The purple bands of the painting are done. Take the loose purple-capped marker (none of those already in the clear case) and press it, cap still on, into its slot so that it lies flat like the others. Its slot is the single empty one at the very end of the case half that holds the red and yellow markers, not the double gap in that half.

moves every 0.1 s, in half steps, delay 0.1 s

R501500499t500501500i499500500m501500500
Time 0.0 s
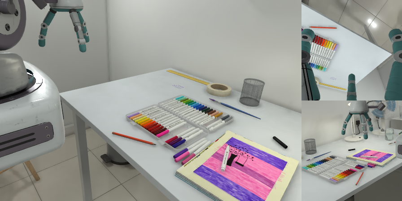C525 R450534398500600501435500576119t500431623i559534623m441534623e447441352

R510502496t500512500i490494500m510494500
R521508493
R545518486t500511500i491495500m509495500
R571530478t500507499i491495499m509495499
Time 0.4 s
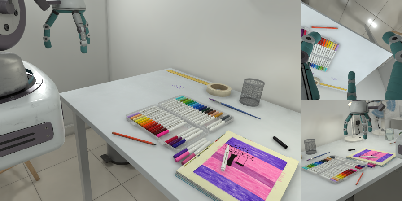C525 R454535397500600501435500576100t500443623i549529624m451529624e448441353

R591540472t500506500i491495500m509495500
R595544471t500505500i491495500m509495500
R595544471t500505500i490494500m510494500
R593546472t500506500i490494500m510494500
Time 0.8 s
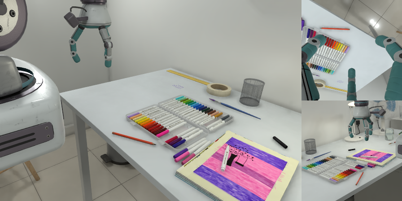C525 R472544392500600500435500576081t500450623i539523623m461523623e458444356

R592548471t500507500i490494500m510494500
R592550471t500508500i490494500m510494500
R592550471500500500500t500508500i489494500m511494500
R591552472t500508500i489494500m511494500
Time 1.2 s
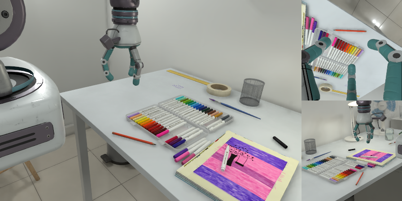C525 R490554386500600500435500576057t500459623i528516624m472516624e471450359

R589556473t500512500i495497500m505497500
R586560473t500512500i495497500m505497500
R584564476t500512500
R581568476t500503499i493496498m507496498
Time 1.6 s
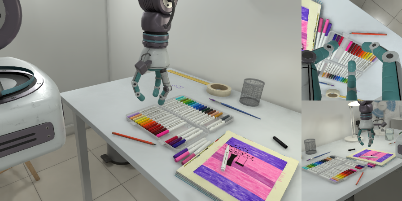C525 R508565382500600500435500576037t500472623i521512624m479512624e485460361

R574576478t500511496i483490492m517490492
R567582479500498500500t500505499i494497498m506497498
R551580483t500513496i489493494m511493494
R533570487t500499502i509505504m491505504
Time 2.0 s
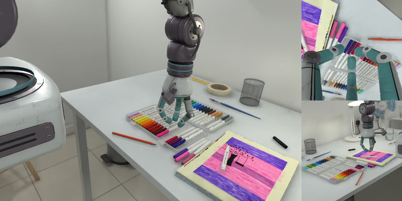C525 R521581378499600499434500576015t500481621i510506619m490506619e498475361

R516554493t500497502
R507536496
R501518499
hold
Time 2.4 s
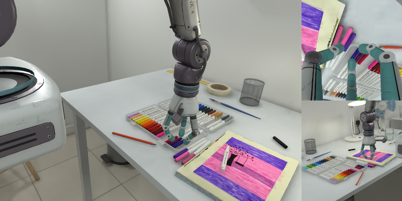C525 R523590377499600499434500575029t500478623i518511623m482511623e502482362

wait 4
R500498497
hold
hold
R501498499501500499500
R513498507503494497500
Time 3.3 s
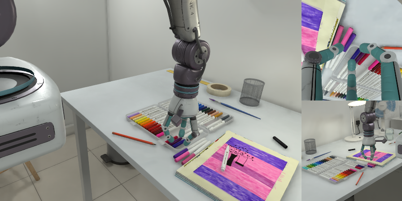C525 R523589377500600500434500575030t500478623i519511623m481511623e501482362

R524498518504488493500
R541500533506480489500
R554502545509474486500
R561504550509472483500
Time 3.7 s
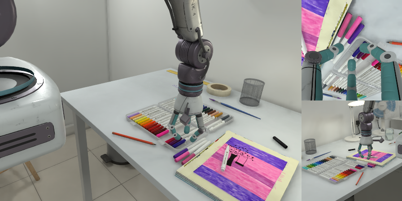C525 R531589384506600504426502567030t500478623i519511623m481511623e502485363

R562504551510470482500
R562506551509470480500
R562508551509470480500
R561514550507472479500
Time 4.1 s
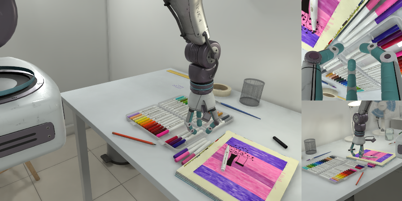C525 R543591395517598512414509551030t500478623i519511623m481511623e503492366

R556518545507472479500
R544526536504476482500
R528532523503480486500
R513530510503488489500
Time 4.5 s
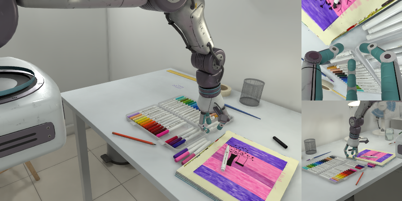C525 R552596403525595518408518536030t500478623i519511623m481511623e504503367

R504520501501492493500
R501508499501496496500
hold
hold
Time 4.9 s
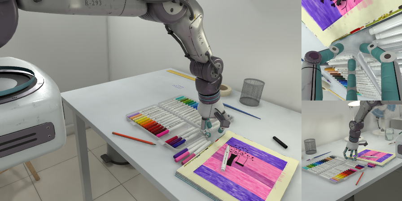C525 R553599404528594520408521532030t500478623i519511623m481511623e504505367

hold
R493500493
R483500489
R477500483
R476498479
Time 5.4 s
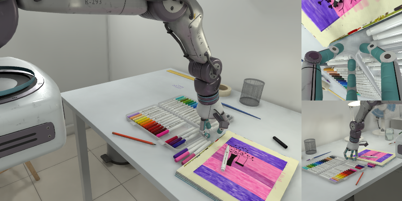C525 R551599403528594520408521532030t500478623i519511623m481511623e504503367

R473498476
R473498476
R473500476
R475500477
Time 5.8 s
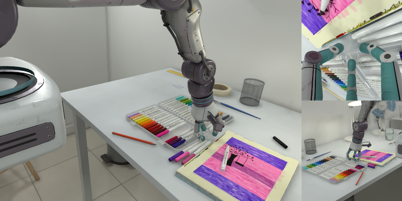C525 R546599398528594520408521533030t500478623i519511623m481511623e504498367

R477500480i501501500
R484498484
hold
R496500496
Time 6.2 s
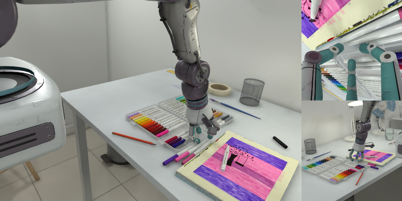C525 R543599395528594520408521533030t500478623i519511623m481511623e504495366

Ri501501500
hold
Ri502501501
R500494497
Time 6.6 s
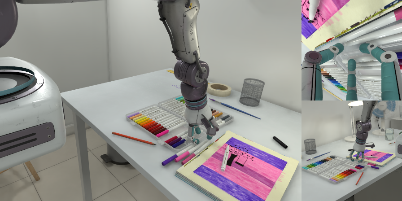C525 R542599395528594520408521532030t500478623i519511623m481511623e504495366

R501486499
R500478497500504503500t500499500i503501501m499501500
R492474491500508506500i501500500
R479476482499514510500
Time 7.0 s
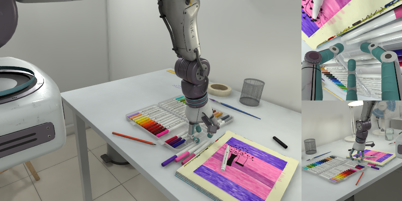C525 R542596395527594519408520534032t500478623i521512624m481511623e503492366

R463480469497520514500
R452486460496524518500
R448492456494526520500
R448496456494528520500
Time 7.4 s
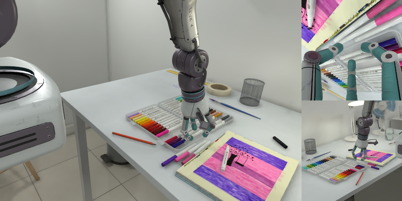C525 R535593388520597514412512546033t500477623i521512624m480512623e502486364

R448500456493528518500
R448502456493528518500
R448506456493526518500
R451510459491526517500
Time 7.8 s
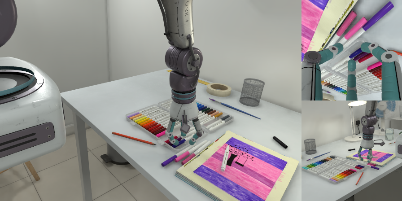C525 R524593380510599506422504562033t500477623i521512624m480512623e501483363

R456514464491524514500
R468516473494518511500
R480514483496512507500
R492510491
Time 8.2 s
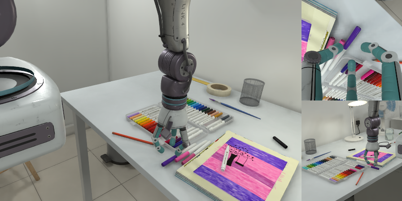C525 R516596373502600501431500573033t500477623i521512624m480512623e502484363

R499506496499502501500
R500502497
hold
R499498499500500500500
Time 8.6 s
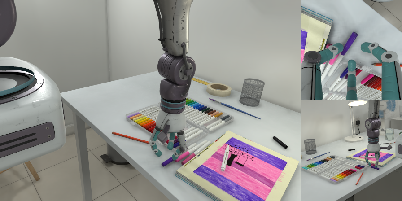C525 R516597373500600500433500574033t500477623i521512624m480512623e502485363

hold
R501506499
R503516497
R501520496
R501520496
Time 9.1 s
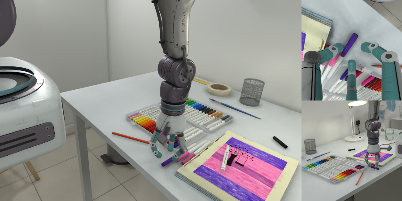C525 R516600372500600500433500574033t500477623i521512624m480512623e503488363

R500514497
R500510497
R499504499
hold
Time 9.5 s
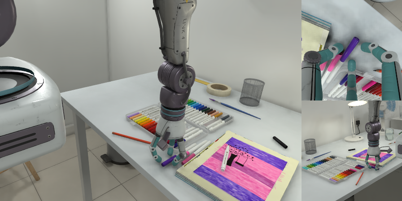C525 R516602372500600500433500574033t500477623i521512624m480512623e504490363

hold
Rt500505500i495497500m504497500
hold
Rt500505500i495497500m504497500
Rt500505500i495497500m505497500
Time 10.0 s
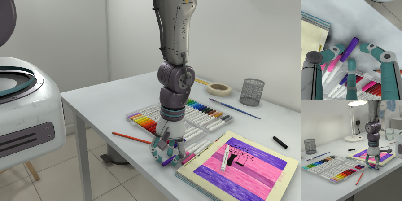C525 R516602372500600500433500574025t500481623i517510624m483510623e504490363

Rt500505500i495497500m505497500
Rt500505500i495497500m505497500
Rt500505500i494497500m505497500
Rt500501500i494497499m505497500
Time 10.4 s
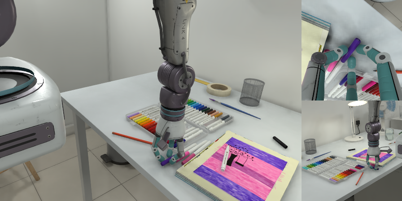C525 R516602372500600500433500574015t500486624i513507624m488507624e504490363

Ri494496499m505497500
Rt500500499i493496499m506496499
Ri493496499m507496499
Ri493496499m507496499
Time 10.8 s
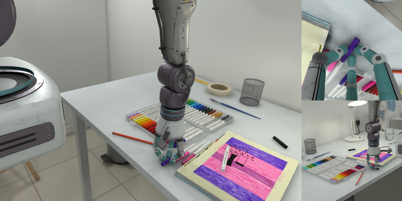C525 R516602372500600500433500574010t500485624i509505625m491505624e504490363

Rt500507497i493496495m507496495
Rt500512495i489493491m511494491
Rt500515493i485492488m514492488
Rm513492490
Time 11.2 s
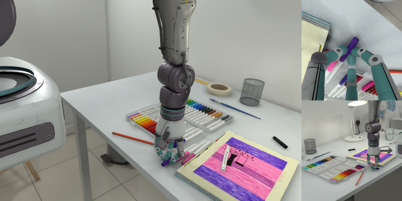C525 R516602372500600500433500574004t500485624i505503623m495503622e504490363

Ri487493491
Rm513493491
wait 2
R500494497
R501486499
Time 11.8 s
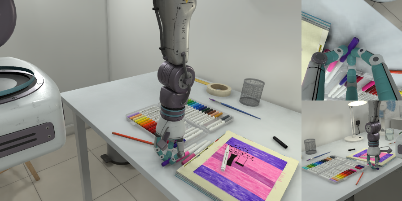C525 R516602372500600500433500574004t500485623i505503622m495503622e504489363

R501478499
R501470501
R507460510
R514454520
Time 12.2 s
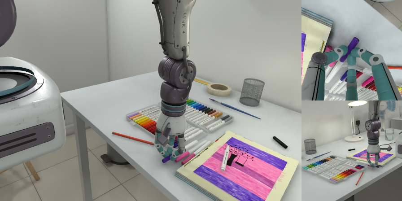C525 R516597373500600500433500574004t500485623i505503622m495503622e502485363

R524460533
R531472543
R534490548500502500500
R534504548
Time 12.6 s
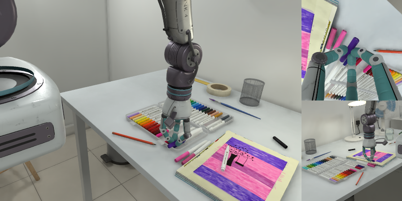C525 R521590380500600500433500574004t500485623i505503622m495503622e500483365

R528518540
R521526530
R511524517
R506518506
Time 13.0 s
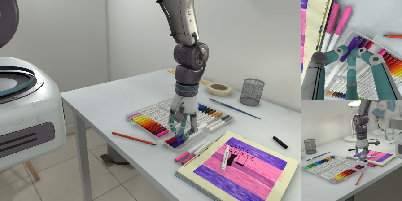C525 R526594388500600500433500575004t500485623i505503622m495503622e501491368

R501508499
hold
hold
R501506499
